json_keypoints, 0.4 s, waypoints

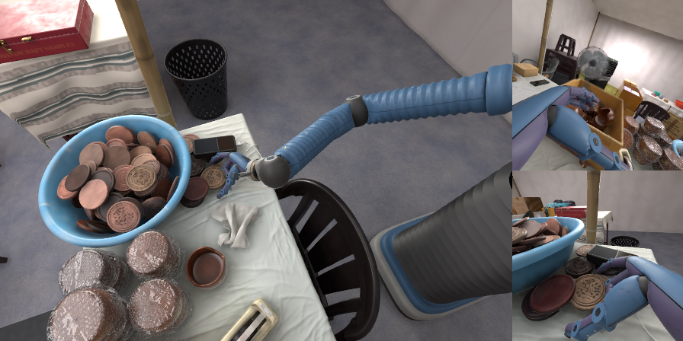R 910 -441 17, 70 -4 -71, -6 -100 -1, 72, tips 22 -16 141, 23 111 142, 6 31 68, -9 28 62. L 796 183 340, 65 -65 -38, -72 -69 -5, 116, tips 15 27 139, 23 -111 142, 6 -111 142, -11 -111 137. Camera 891 -9 785, -12 -48 -87, -95 32 -4
{"right": {"points": [825.4, -436.4, 101.9, 912.5, -395.2, 17.0, 907.0, -486.6, 16.3], "thumb": [22.1, -15.8, 140.9], "index": [23.0, 110.7, 142.2], "middle": [5.8, 30.7, 67.6], "ring": [-9.0, 28.4, 61.7]}, "left": {"points": [718.1, 261.1, 386.0, 747.1, 135.8, 336.2, 845.5, 229.6, 343.6], "thumb": [15.1, 26.8, 138.8], "index": [23.1, -110.9, 142.2], "middle": [6.0, -110.8, 142.1], "ring": [-10.5, -111.5, 137.5]}}

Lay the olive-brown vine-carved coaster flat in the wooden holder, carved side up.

{"right": {"points": [825.8, -436.9, 100.3, 913.2, -396.6, 16.1, 908.6, -485.2, 15.6], "thumb": [18.1, -14.8, 141.9], "index": [24.0, 106.7, 143.2], "middle": [5.8, 30.6, 67.9], "ring": [-9.0, 28.5, 61.7]}, "left": {"points": [717.9, 261.0, 385.4, 747.0, 135.6, 335.7, 845.4, 229.5, 343.1]}}
